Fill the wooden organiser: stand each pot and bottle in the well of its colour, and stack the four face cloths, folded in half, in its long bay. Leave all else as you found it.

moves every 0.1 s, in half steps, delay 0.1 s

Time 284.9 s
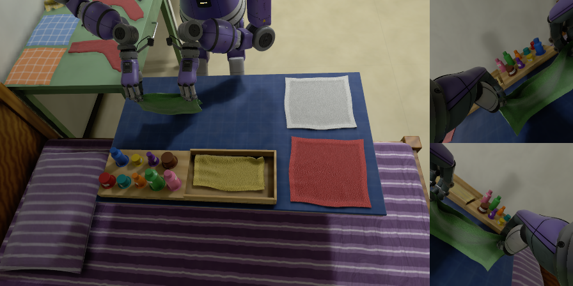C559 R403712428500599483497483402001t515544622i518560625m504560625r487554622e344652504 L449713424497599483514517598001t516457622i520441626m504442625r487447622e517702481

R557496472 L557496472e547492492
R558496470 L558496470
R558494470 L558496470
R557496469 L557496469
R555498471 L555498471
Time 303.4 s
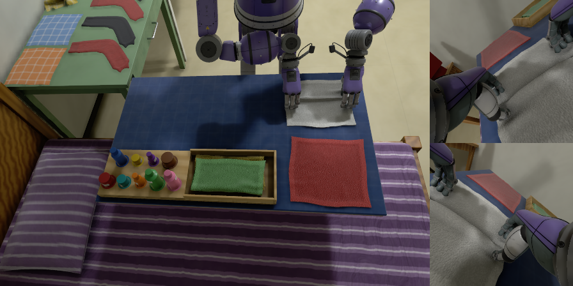C559 R544744433500600498498498400039t515521624i521575625m504575625r487573621e469691461 L592744430500600499513501599041t515481624i521425625m504426625r487428622e635671513

Rt501511498i500493499 Lt502477495i500512498m500507498
Rt501516496i500491498m500495499r500498500 Lt502480494i499512497m500507498r500502500
Rt501513497i500491499m500494499r500497500 Lt501490498i499508499m500506500r500503500
Rt501512496i500491498m500494499 Lt500499501r500504500
Rt500506499m500495500r500497500 Lt499504503i500501501r500504500
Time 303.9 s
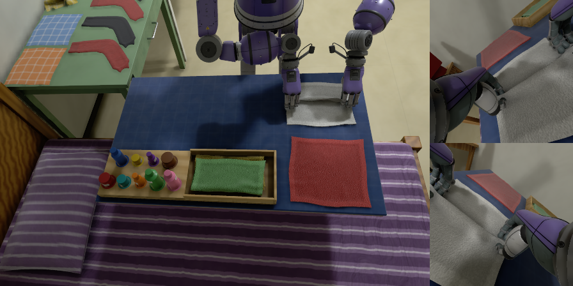C559 R544744433500600498498498400014t516539621i521566624m504569624r487568621e469691461 L592744430500600499513501599007t517458619i520438623m504433624r487433622e635671513

Rt500504499i500494499m500496500r500496500 Lt499504502i500501500m500503500r500505500
Rt500501501i499496500 Lt499505502r500504500
Rt500506498i499493499m500496499r500497500 Lr500503500
Rt500505499r500497500 Lt499503501
Rt501509497i500491498m500495499 Lt500498500i500503500m500503500
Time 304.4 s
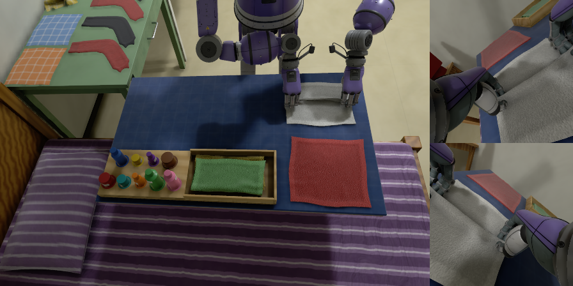C559 R545744433500600498498498400007t516542621i521563624m504564624r487563621e469691461 L592744430500600499513501599011t516462622i520438624m504436624r487439622e635671513

Rr500498500 Lt501491497i500506499m500504499
Rt501515494i500488496m500494499r500498500 Lt502482493i500511497m500507498r500501500
Ri499488496r500498500 Lt502482492i500512496m500508498r500502500
Rt502518491i499485495m500493498r500498500 Lt502481491i500513495m500507498
Rt502519491i499484495m500492498r500498500 Lt502481491i499514495r500502500
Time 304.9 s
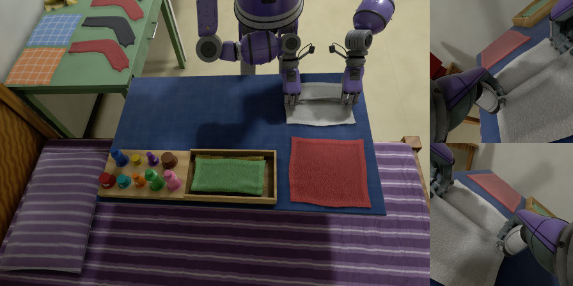C559 R545744433500600498498498400004t516543621i521562624m504562624r487560621e469691461 L592744430500600499513501599002t516457621i521441624m504441623r487441622e635671513

Rt502520490i500484494 Lt502480490m501506498r500502500
Rt502521490i500483494m501492497 Li499515494r500502500
R499504502m501492497r500498500 Lt502479490i500516494m501507498r500502500
Ri499483494m500491497
Rt502522489 Lr500502500
Ri499482493 Lt502478489i498517494m500507497
Rr500499500
Rm501491496 Lm500508497
Lt503477489r500501500
Li500517493
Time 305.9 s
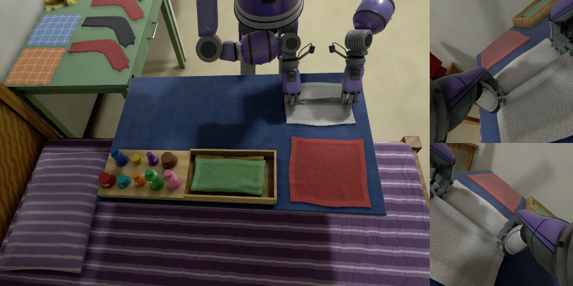C559 R545744433500600498498498400003t516543621i520561625m504560625r487556621e469691461 L592744430500600499513501599000t516457622i521442625m504443624r487446622e635671513

Lm500508497r500501500
R499502502 L502500501t503476488i499518493r500501500
R499496502 L499496502
R500486500500500500500 L500486500498500499500r500501500
R500472497497500500500 L500472497497500500500t503475488m501508497
R501460496497502500500 L498458496494500501500
R500448493496502499500e506488482 L497448493494500501500i501519492r500501500
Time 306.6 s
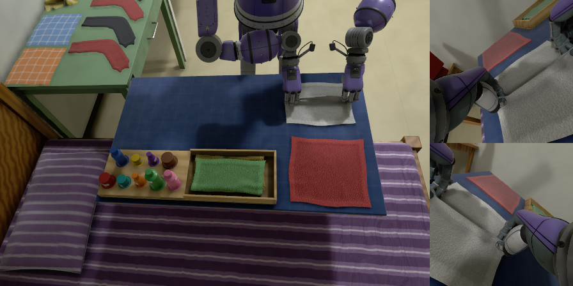C559 R544740433500600497498497400003t516543622i520561625m504560625r487555621e469691460 L592740430500600498513502599000t516457622i519442625m503444625r487447622e636669514

R501442488493502500500e506484477 L497444488494500501500t503475487m501509496
R501444481492500501500t502523489e505484479 L497444480493502500500
R500446476492500501500e505484479 L498446476490502500500r500501500
R497448473492500501500e504484478 L497448473490500500500t500474487
R493448473490500500500i500481493e498482479 L493450473492500501500
